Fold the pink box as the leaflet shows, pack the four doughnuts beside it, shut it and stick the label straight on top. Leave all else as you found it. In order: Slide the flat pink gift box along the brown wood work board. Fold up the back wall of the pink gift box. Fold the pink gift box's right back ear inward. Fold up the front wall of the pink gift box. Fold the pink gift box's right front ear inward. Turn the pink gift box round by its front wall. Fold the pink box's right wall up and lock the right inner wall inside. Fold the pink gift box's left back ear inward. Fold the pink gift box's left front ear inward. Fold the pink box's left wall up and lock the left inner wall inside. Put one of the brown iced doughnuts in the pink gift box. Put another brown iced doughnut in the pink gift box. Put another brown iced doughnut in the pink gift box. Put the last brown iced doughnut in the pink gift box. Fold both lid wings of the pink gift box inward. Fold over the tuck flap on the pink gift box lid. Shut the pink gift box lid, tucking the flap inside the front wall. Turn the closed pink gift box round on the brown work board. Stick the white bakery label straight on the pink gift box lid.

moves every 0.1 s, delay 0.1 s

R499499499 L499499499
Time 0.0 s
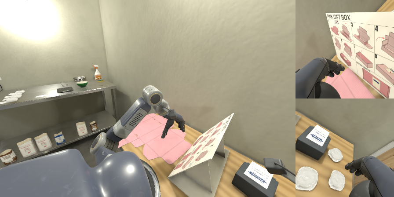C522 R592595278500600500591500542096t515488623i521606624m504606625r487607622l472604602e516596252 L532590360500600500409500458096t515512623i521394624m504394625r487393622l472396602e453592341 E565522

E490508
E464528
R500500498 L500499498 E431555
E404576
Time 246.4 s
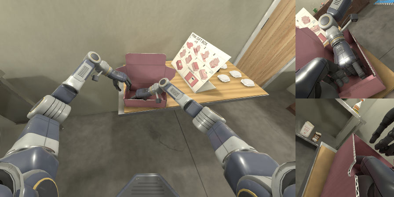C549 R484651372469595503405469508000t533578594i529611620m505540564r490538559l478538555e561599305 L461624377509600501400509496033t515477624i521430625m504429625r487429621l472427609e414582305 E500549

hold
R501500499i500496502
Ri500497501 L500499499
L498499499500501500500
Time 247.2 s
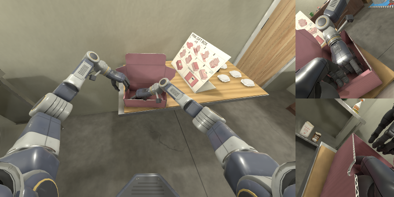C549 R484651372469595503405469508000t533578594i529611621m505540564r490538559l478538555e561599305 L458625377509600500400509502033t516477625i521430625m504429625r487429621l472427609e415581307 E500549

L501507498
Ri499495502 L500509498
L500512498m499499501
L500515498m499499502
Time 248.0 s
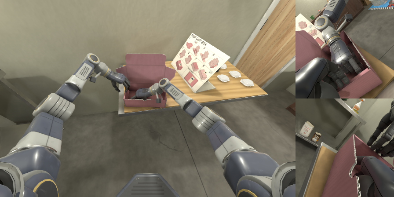C549 R484651373469595503405469508000t533578594i528609622m505540564r490538559l478538555e561599307 L459627379512599501401512504030t515477625i521432625m504431623r487429621l472427609e417582309 E500549

Li501495502m499495505
Lm499494505
L497516498i501494502
L497506498m499493506
R504496501500502499500 L498495499i500494501
R516481502499506497500e525495498 L499485499i500497500m499493505
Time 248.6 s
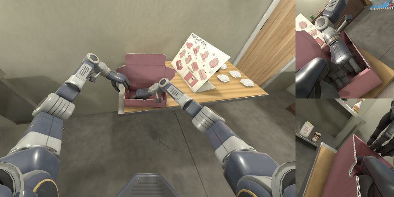C549 R484651373469595503405469508000t533578594i529609621m505540564r490538559l478538555e561599306 L458626378511599501401511504033t515477625i522428626m504430625r487429621l472427609e417581308 E500549

R527466501499510496500e538491497 L498476497t500505500i499498499m499491502r500496500l500496500
R528456498499512496500i500502499e539486496 L490467491t500513500i500491499m500490497r500487500l501490500
R524454495499513496500 L484468489t500513500i500490499m501492496l500488500
R521453495499513496500i500503499 L488482493m501496497
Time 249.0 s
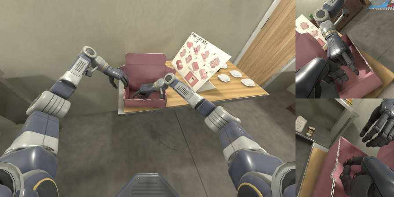C549 R493639372474597505406474521000t533578594i529607622m505540564r490538559l478538555e575596303 L456617376509600500400509503046t515482625i521423626m503420629r487424621l472422609e413578306 E500549

R519454496498513495500 Lr500497500l500496500
R519454496498512495500e522471502
R516460496498511496500e518472502
R509477496
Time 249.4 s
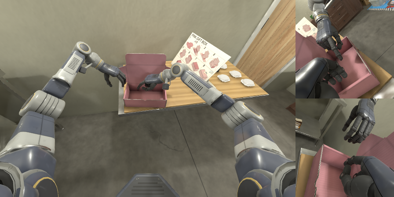C549 R502619371482598508410481539000t533578594i529610621m505540564r490538559l478538555e587586303 L453613375509600500400509503060t515490625i521415625m504416626r487415621l473413609e411576306 E500549

hold
R499499499500500500500
hold
R500500499
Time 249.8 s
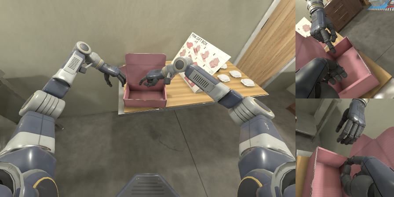C549 R504613371485599507412483544000t533578594i529610621m505540564r490538559l478538555e590582303 L453612375509600500400509503060t515491625i521415625m504416626r487415621l473413609e411576306 E500549

hold
hold
L501499497
hold
hold
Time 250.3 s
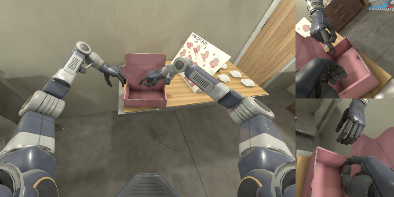C549 R504613371485599508412483544000t533578594i529610621m505540564r490538559l478538555e590582303 L453612375509600500400509503060t515491625i521415625m504416626r487415621l473413609e411576305 E500549

L500499498
Rt499497504i499499500m500500501
Rt498480520i497498502m500498515r500497507l501498502
Rt493454530i494494503m499516546r499501533l502494516
Rt489431526i493495503m499544557r497536560l499511544
Rt487437512m499564541r497565553l493547550
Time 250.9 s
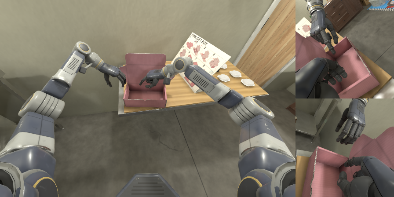C549 R504613371485599508412483544000t531559614i526608623m505538585r490534571l479534560e590582303 L453612375509600500400509503060t515491625i521415625m504416626r487415621l473413609e411577305 E500549

Rt489459500i498500500m499544515r498560526l492570528
Rt493476495m500519501l496551504
Rm500511499r500515498l500522494
Rr500509498l501508496
